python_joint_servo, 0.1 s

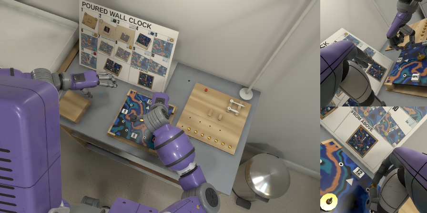R joints 57 35 -45 109 21 -74 42, 534 -118 56, 7 1 -100, 99 14 7, 1, tips 18 34 106, 19 56 108, 7 43 67, -10 41 59. L joints 107 60 -104 111 86 -14 -8, 512 99 139, 21 -31 -93, -53 76 -37, 96, tips 15 9 124, 21 -102 125, 4 -102 125, -12 -103 122. Torso joints 439. Base. Camera 152 -238 1033, 37 11 -92, 28 -96 0
right.servo_j([0.993, 0.602, -0.783, 1.910, 0.368, -1.293, 0.728])
right.gripper.move(0.001)
right.move_thumb(0.018, 0.034, 0.106)
right.move_index(0.019, 0.056, 0.108)
right.move_middle(0.007, 0.043, 0.067)
right.move_ring(-0.010, 0.041, 0.059)
left.servo_j([1.874, 1.047, -1.809, 1.936, 1.501, -0.240, -0.143])
left.gripper.move(0.096)
left.move_thumb(0.015, 0.009, 0.124)
left.move_index(0.021, -0.102, 0.125)
left.move_middle(0.004, -0.102, 0.125)
left.move_ring(-0.012, -0.103, 0.122)
torso.move(0.439)
base.move(0.000, 0.000, 0.000)

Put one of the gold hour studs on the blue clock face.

right.servo_j([1.037, 0.423, -0.830, 1.826, 0.215, -1.412, 0.836])
right.gripper.move(0.000)
right.move_thumb(0.017, 0.036, 0.105)
right.move_index(0.020, 0.052, 0.107)
left.servo_j([1.873, 1.047, -1.809, 1.937, 1.501, -0.239, -0.142])
left.move_thumb(0.015, 0.008, 0.124)
left.move_index(0.021, -0.102, 0.126)
